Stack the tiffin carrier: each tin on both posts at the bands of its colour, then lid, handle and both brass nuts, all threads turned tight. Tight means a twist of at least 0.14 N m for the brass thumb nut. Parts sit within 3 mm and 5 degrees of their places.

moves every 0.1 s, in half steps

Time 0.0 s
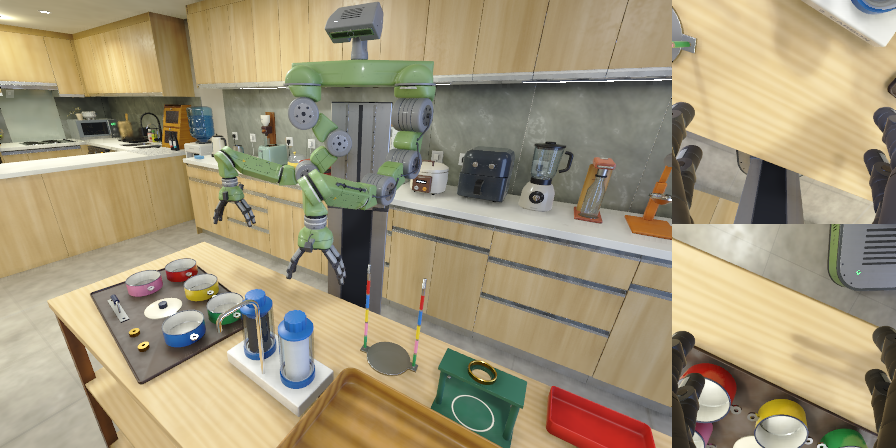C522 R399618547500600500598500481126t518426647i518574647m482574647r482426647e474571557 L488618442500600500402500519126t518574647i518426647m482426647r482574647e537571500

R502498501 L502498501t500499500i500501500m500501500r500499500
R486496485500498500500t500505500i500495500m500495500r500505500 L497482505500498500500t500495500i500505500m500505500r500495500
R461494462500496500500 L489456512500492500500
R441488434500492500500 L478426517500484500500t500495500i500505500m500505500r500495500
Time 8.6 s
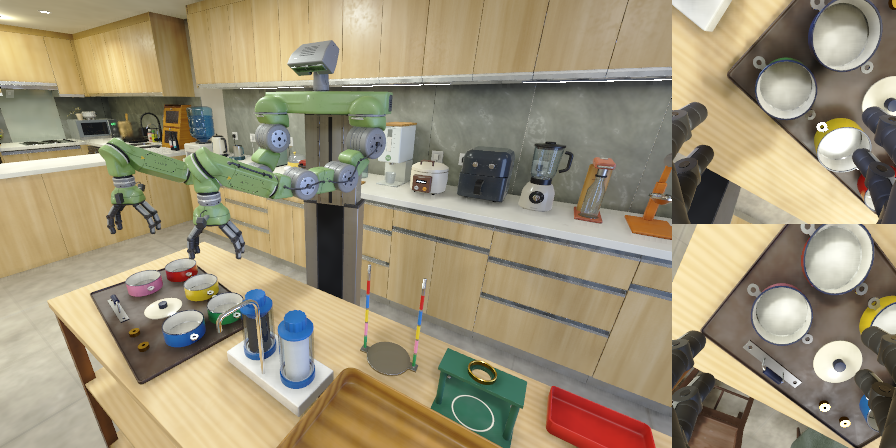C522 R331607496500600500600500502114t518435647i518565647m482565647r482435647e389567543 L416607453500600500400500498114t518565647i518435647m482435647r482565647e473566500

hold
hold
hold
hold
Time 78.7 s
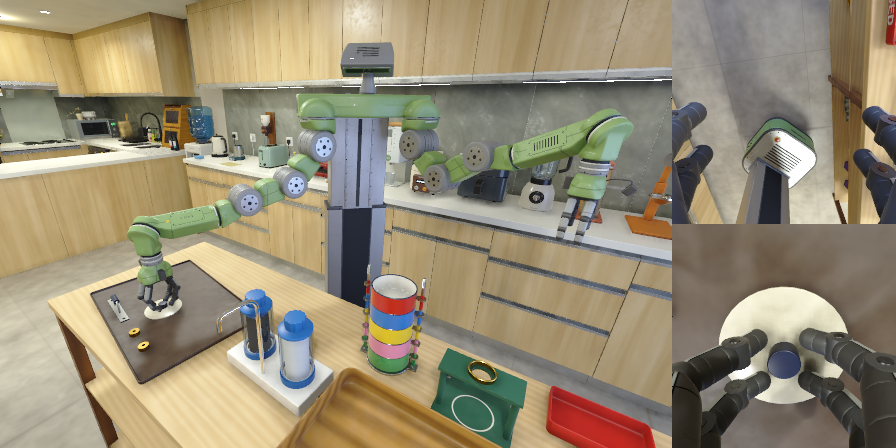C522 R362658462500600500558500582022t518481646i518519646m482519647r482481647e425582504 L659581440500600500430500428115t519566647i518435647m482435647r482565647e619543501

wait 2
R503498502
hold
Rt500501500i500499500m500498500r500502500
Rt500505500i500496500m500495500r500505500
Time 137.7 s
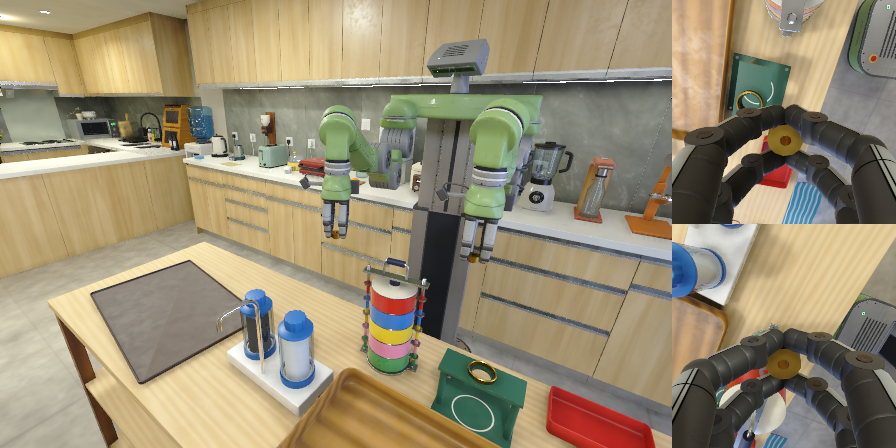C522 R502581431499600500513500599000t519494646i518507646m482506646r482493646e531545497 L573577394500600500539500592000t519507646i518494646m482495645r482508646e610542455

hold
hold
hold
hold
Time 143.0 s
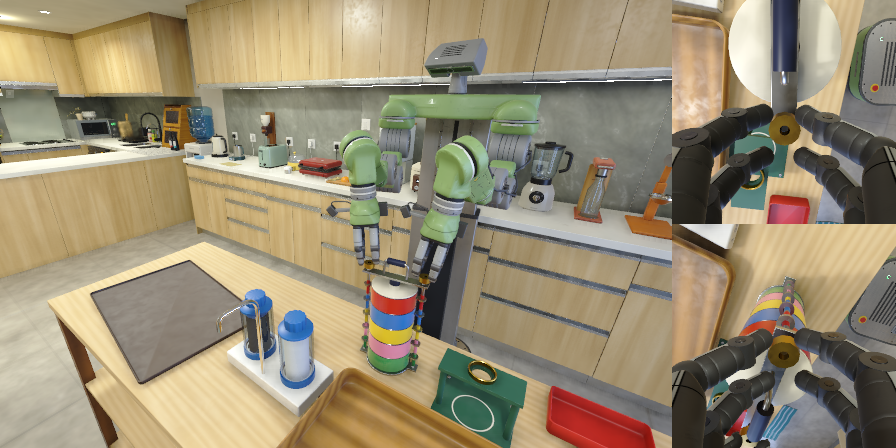C522 R522592421512599493505506600015t519485647i518516647m482516647r482484646e538553496 L553592404487599507543499590015t519515646i518484647m482485646r482516647e605555459

R502500504485386507500e497498498 L502500504508434496500e498510496
R501498506487386508500e497504493 L502498504508434496500e498500496
R502498504487386508500 L502496504508434496500
R500496503485394507500 L502498504508438496500
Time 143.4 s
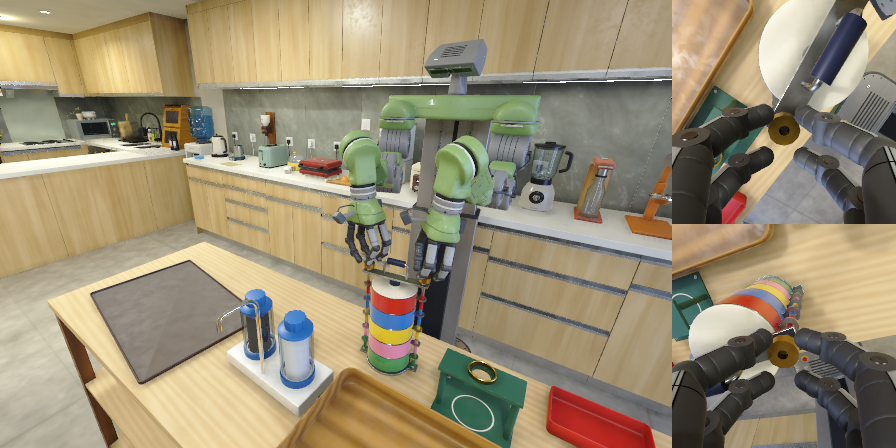C522 R522593421512599494429513570015t519485647i518516647m482516647r482484646e538552496 L553592404487599506495493600015t519515646i518485647m482485646r482516647e605557459

R500498503490432503500 L502500504505460496500
R500498503496474502500
L500498503
hold
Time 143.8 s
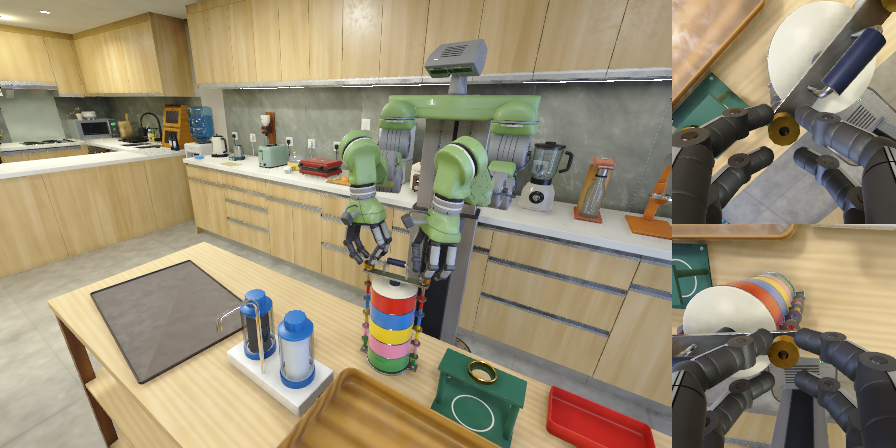C522 R522592421512599493417514553015t519485647i518516647m482516647r482484646e538550496 L553593404488599507483491598015t519515646i518485647m482485646r482516647e604558458

hold
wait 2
R502500504
L505498503
R503498502
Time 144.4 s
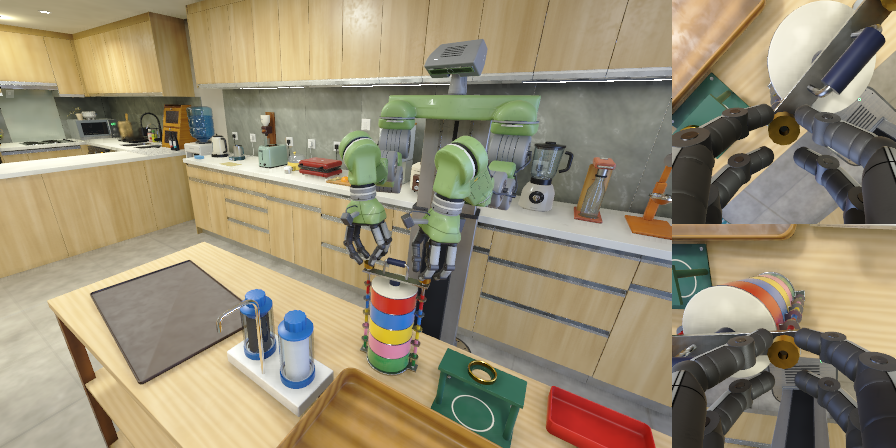C522 R522593421512599493417514554015t519485647i518516647m482516647r482484646e538551496 L553592404488599506484492598015t519515646i518485647m482485646r482516647e604558458

hold
R502498504
hold
Rt500505500i500495500m500495500r500504500 L500500503t500496500i500505500m500504500r500495500
R500502503 L500502503
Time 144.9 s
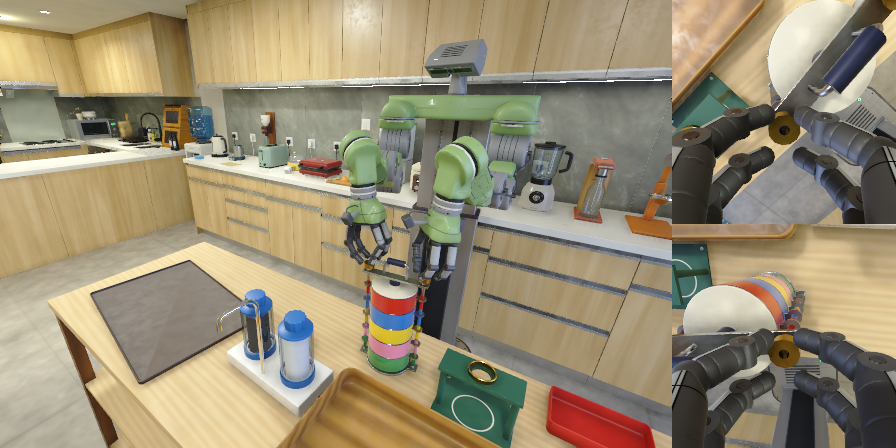C522 R522593421512599493417514554011t519487647i518514647m482514647r482486646e538551496 L553593404488599507484491598011t519513646i518487647m482486646r482514647e604558458

R500506503t500505500i500495500m500495500r500504500 L500504503t500496500i500505500m500504500r500495500
R499506504t500505500i500495500m500494500r500505500 L502504504t500496500i500505500m500504500r500495500
R499506504t500505500i500495500m500495500 L502506504t500496500i500505500m500504500r500495500
R500508503t500505500i500495500m500494500r500505500 L502508504t500496500i500505500m500504500r500495500
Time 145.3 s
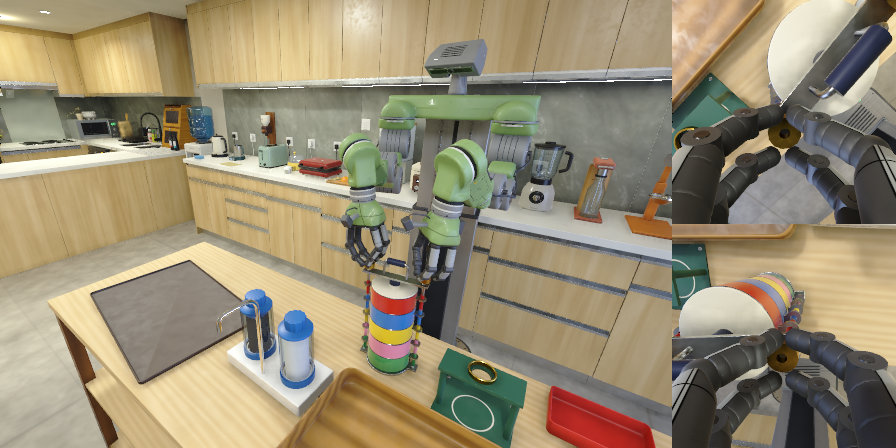C522 R522594421512599493417514554000t519493647i518508647m482508647r482491646e538552497 L553594404488599507484492598000t519508646i518492647m482491646r482508647e604559459

R502508504504526498500i500495500r500505500 L502506504496526502500t500496500i500504500m500504500r500495500
R502504504509574494500t500501499i500498499m500498499r500501499 L502504504491572506500t500496500i500501499m500504500
R502502504515608493500t499507497i500490496m500490496r500508497 L502502504487608508500t500497499i500507497m500504498r500494497
R500502503515618493500t499513494i500483491m500483491r500515492 L503502502485620507500t500493496i500516493m500512494r500486493
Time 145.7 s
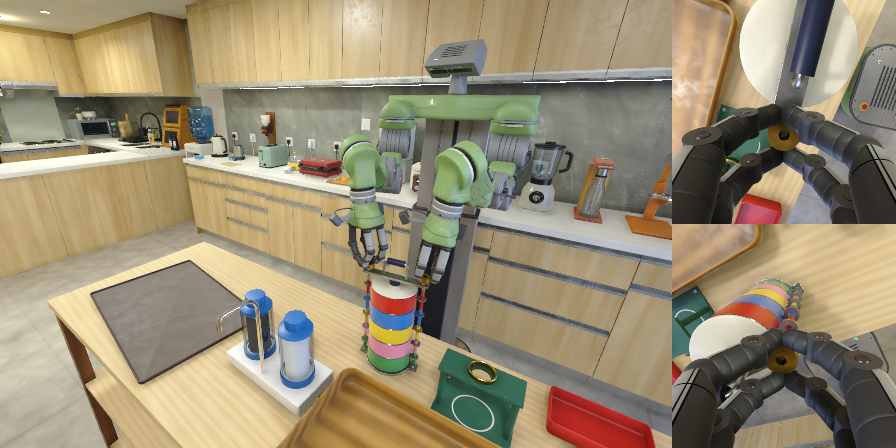C522 R522595421512599493459511590000t519494647i518506647m482506647r482493646e538555496 L553595404487599506539499592000t519505646i518492647m482493646r482506647e605558459

R500502503515620493500t500516492i500479489m500479488r500520490 L503502502485620507500t499489494i500523489m500519490r500479489
R500502503516620492500m500479489e497508493 L503500502485618507500t499488494i500523488m500520490r500479489e501490498
R500500503516620492500e498496496 L503500502485620507500e498500496
R498500503515620493500e498496496 L502500501485620507500e498502496
